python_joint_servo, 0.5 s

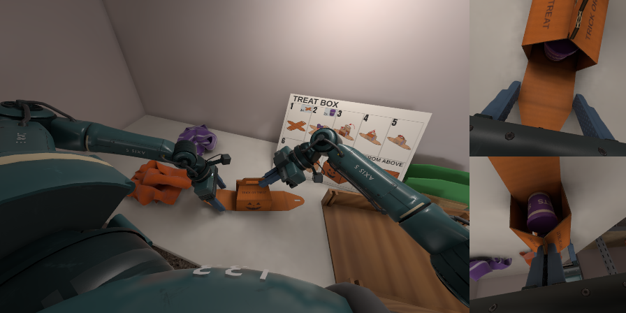R joints 68 -1 -72 63 -79 77 -68, 431 159 100, -37 56 -74, -83 -55 0, 3. L joints 80 82 -109 126 -104 43 -11, 357 269 27, 23 -35 -91, -83 -56 0, 79. Torso joints 337. Base. Camera 99 46 512, 62 41 -67, 55 -84 0
right.servo_j([1.178, -0.014, -1.264, 1.093, -1.381, 1.337, -1.189])
right.gripper.move(0.003)
left.servo_j([1.390, 1.430, -1.897, 2.197, -1.820, 0.757, -0.190])
left.gripper.move(0.079)
torso.move(0.337)
base.move(0.000, 0.000, 0.000)

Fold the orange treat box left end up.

right.servo_j([1.177, -0.016, -1.264, 1.091, -1.381, 1.336, -1.192])
right.gripper.move(0.005)
left.servo_j([1.519, 1.381, -1.909, 2.224, -1.768, 0.839, -0.123])
left.gripper.move(0.075)
